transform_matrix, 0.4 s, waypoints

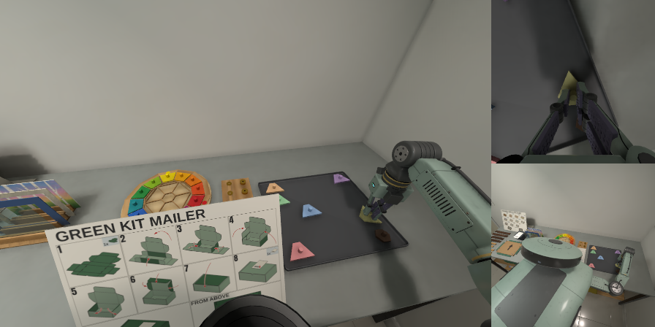R 643 -374 834, 0 0 -100, -14 -99 0, 11. Base. Camera 241 11 1342, 76 10 -64, 12 -99 0
matrix: 0.990 -0.143 0.001 0.643 -0.143 -0.990 -0.004 -0.374 0.001 0.004 -1.000 0.834; gripper: 0.011
base: 0.000 0.000 0.000

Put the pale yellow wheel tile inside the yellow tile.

matrix: 0.967 -0.256 0.002 0.644 -0.256 -0.967 -0.006 -0.367 0.004 0.005 -1.000 0.878; gripper: 0.000
base: -0.001 0.001 0.000
